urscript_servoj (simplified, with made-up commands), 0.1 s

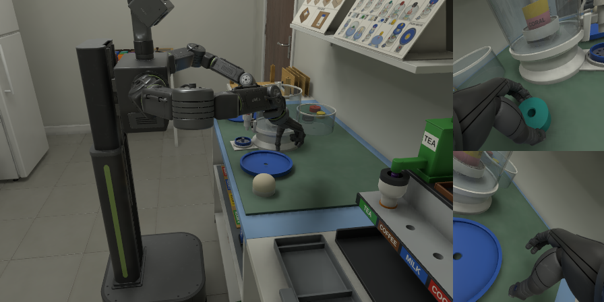R joints 121 69 -124 119 75 -49 38, 503 -255 131, 0 1 -100, 95 32 0, 64, tips 13 1 105, 20 78 105, 5 77 105, -9 34 55, -18 33 50. L joints 94 62 -113 99 119 -36 -16, 508 212 33, -21 -25 -95, -76 65 0, 49, tips 13 -8 104, 20 -69 105, 5 -69 105, -8 -34 52, -17 -33 47. Torso joints 640. Base. Camera 173 -1239 603, 12 89 -43, 99 -13 -1
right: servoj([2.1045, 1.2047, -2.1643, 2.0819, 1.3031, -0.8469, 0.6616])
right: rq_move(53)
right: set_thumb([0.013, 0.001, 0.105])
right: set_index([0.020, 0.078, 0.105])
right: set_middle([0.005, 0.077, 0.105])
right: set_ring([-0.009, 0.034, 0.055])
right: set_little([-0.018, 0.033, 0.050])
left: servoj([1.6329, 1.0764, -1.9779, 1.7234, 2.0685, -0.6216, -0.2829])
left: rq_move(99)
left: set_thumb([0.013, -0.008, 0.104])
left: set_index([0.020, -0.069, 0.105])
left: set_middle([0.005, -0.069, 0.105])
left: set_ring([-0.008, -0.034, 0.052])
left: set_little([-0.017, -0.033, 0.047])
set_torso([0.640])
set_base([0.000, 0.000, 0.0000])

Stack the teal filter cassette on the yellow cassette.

right: servoj([2.1049, 1.2060, -2.1643, 2.0832, 1.3021, -0.8468, 0.6621])
right: rq_move(52)
right: set_ring([-0.009, 0.034, 0.056])
left: servoj([1.7316, 1.1035, -1.9648, 1.7745, 2.0328, -0.6938, -0.1729])
left: rq_move(146)
left: set_thumb([0.013, -0.024, 0.103])
left: set_index([0.020, -0.061, 0.104])
left: set_middle([0.005, -0.059, 0.103])
left: set_ring([-0.008, -0.034, 0.050])
left: set_little([-0.017, -0.032, 0.046])
set_base([0.000, 0.000, 0.0001])
